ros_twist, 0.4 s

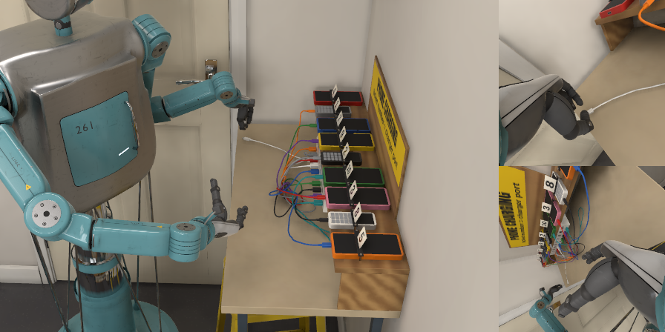R 433 124 201, -59 78 21, 35 48 -80, 96, tips 15 -12 123, 21 106 124, 4 106 125. L 97 571 72, 11 5 -99, 39 -92 0, 6, tips 18 -32 106, 18 -62 108, 6 -43 74. Base. Camera 1227 -711 1072, -54 62 -56, 75 66 0

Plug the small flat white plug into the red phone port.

right_twist: {linear: {x: 0.000, y: 0.000, z: 0.000}, angular: {x: 0.00, y: 0.00, z: 0.00}}
right_gripper: {position: 0.096}
right_thumb: {thumb_x: 0.000, thumb_y: 0.000, thumb_z: 0.000}
right_index: {index_x: 0.000, index_y: 0.000, index_z: 0.000}
right_middle: {middle_x: 0.000, middle_y: 0.000, middle_z: 0.000}
left_twist: {linear: {x: -0.122, y: 0.030, z: -0.051}, angular: {x: -0.05, y: 0.11, z: -0.06}}
left_gripper: {position: 0.006}
left_thumb: {thumb_x: 0.000, thumb_y: 0.000, thumb_z: 0.000}
left_index: {index_x: 0.000, index_y: 0.000, index_z: 0.000}
left_middle: {middle_x: 0.000, middle_y: 0.000, middle_z: 0.000}
cmd_vel: {linear: {x: 0.000, y: 0.000}, angular: {z: 0.000}}
